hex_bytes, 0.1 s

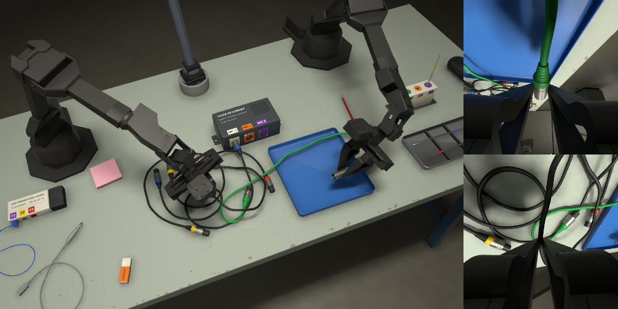R -102 859 520, 40 92 -7, 80 -30 53, 5. L 231 853 572, -61 73 -32, 44 -3 -90, 18. Camera 943, -5 80 60, 100 6 0

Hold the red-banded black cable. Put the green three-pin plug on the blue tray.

8017FD7FC800800800FFF7BF7D98F88A68128B6E24
